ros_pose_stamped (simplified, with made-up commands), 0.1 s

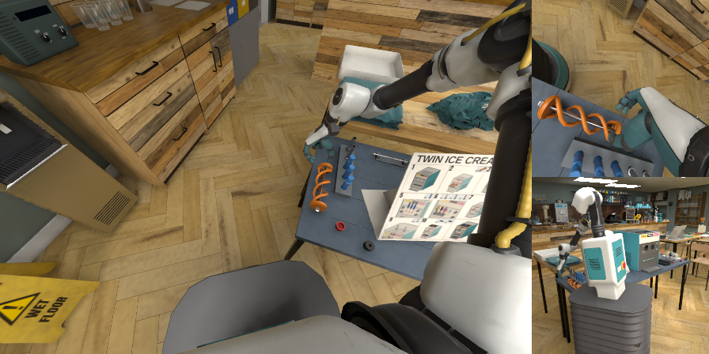R 494 -307 825, -33 -31 -89, 54 71 -45, 46, tips 15 16 124, 24 77 125, 6 77 125, -10 40 66, -21 39 60. Base. Head -12 48. Camera 134 -20 1316, 54 -13 -83, -20 -98 3
pose: {position: {x: 0.4937, y: -0.3072, z: 0.8252}, orientation: {x: -0.319, y: -0.919, z: 0.207, w: 0.106}}
gripper: {position: 0.0462}
thumb: {thumb_x: 0.0149, thumb_y: 0.0161, thumb_z: 0.1242}
index: {index_x: 0.0238, index_y: 0.0774, index_z: 0.1252}
middle: {middle_x: 0.0062, middle_y: 0.0772, middle_z: 0.1252}
ring: {ring_x: -0.0097, ring_y: 0.0403, ring_z: 0.0661}
little: {little_x: -0.0214, little_y: 0.0390, little_z: 0.0595}
base: {forward: 0.0000, left: 0.0000, turn_left: 0.000}
head: {pan: -0.203, tilt: 0.844}

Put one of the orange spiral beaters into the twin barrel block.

pose: {position: {x: 0.4862, y: -0.3147, z: 0.8005}, orientation: {x: -0.319, y: -0.917, z: 0.215, w: 0.109}}
thumb: {thumb_x: 0.0151, thumb_y: 0.0167, thumb_z: 0.1243}
index: {index_x: 0.0238, index_y: 0.0768, index_z: 0.1253}
middle: {middle_x: 0.0065, middle_y: 0.0775, middle_z: 0.1250}
ring: {ring_x: -0.0097, ring_y: 0.0404, ring_z: 0.0664}
little: {little_x: -0.0212, little_y: 0.0390, little_z: 0.0594}
base: {forward: 0.0000, left: 0.0000, turn_left: 0.001}
